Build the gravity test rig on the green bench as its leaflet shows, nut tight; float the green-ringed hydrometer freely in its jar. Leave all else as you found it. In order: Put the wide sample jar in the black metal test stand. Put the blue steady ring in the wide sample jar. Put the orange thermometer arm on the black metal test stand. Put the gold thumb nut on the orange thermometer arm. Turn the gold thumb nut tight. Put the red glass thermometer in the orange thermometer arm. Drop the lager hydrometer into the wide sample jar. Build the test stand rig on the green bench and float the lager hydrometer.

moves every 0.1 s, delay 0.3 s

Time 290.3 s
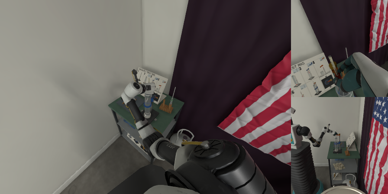C542 R508610401498564577599492509005t515533624i516560625m506545563r490543556l478541551e511623299 E467542

Rt500497500i500503500m500499504r500499504l500499503
Rm500499507l501499505
Rr500497504l500500503
Rm500500505r500498504
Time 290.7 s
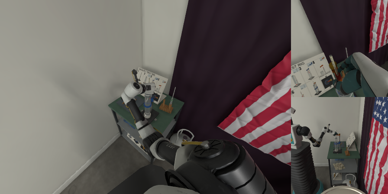C542 R508611401498564577599492509013t515527624i515567625m506544567r490542560l478540554e511623299 E467542

Rr500499505l500500502
Rm500500502r500500502
Rr500500502
R500497498t500498501i500502500
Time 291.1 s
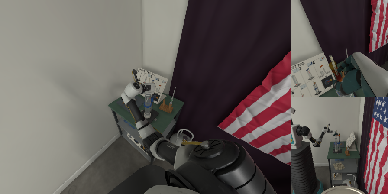C542 R508611401498564577599492509013t515527624i515567625m506543573r490540564l478540557e511623299 E467542

R500495493l501500501
R501492486t500498500
R503488474l501499501
R509486468
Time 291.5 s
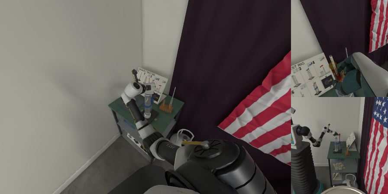C542 R508610400498564577599492509015t515526625i516568625m507543574r490540566l478540559e511623299 E467542

R526495478501500501500
R543508494502500502500
R553516506503500502500
R554516510503500502500
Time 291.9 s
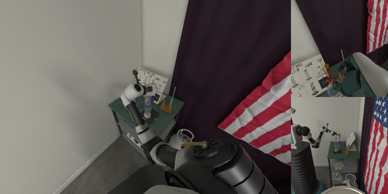C542 R515607391497563578599493509016t515525624i516568625m507543574r490540566l479539560e514627294 E467542

R552515511502500502500
R551514510502500502500
R551513510502500502500
R551512510502500502500
